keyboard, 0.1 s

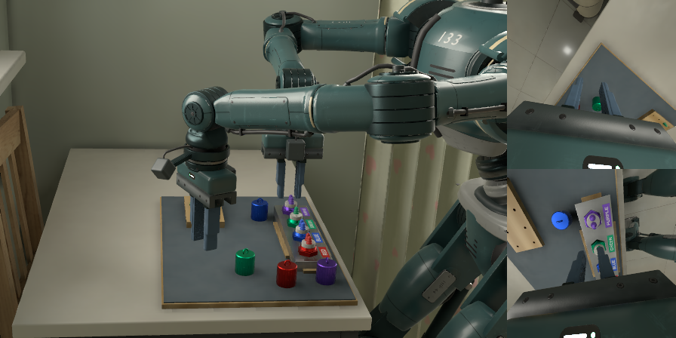R 95 527 1372, 1 100 0, 99 -1 12, 22. L -53 506 1097, 0 100 0, -52 0 85, 31. Base. Camera 622, 2 33 94, 100 -5 0

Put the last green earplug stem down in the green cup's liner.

R> a21 w9
